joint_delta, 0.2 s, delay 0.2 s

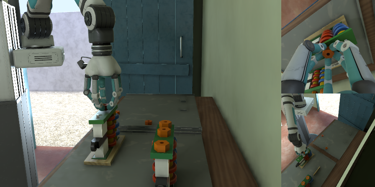R joints 67 45 85 0 50 -50, 295 -566 156, 0 0 -100, 95 -30 0, 23, tips 0 -20 147, 18 -7 146, 11 15 147, -11 15 146, -18 -6 147. Torso joints 771. Base. Camera 213 -1340 358, 24 95 -22, 97 -25 -3

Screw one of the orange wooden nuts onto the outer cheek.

R500500503501497986486t500511494i488502494m494490495r505492496l513501494 B500500500
